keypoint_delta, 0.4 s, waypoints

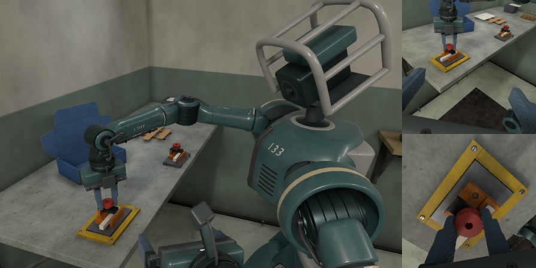R -254 513 663, 0 100 0, 81 0 58, 32. L -26 348 363, -39 34 86, 92 14 36, 110. Base. Camera 585, 1 39 92, 100 -4 0

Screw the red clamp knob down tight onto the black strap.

R501500501499500535497500461 L500500500
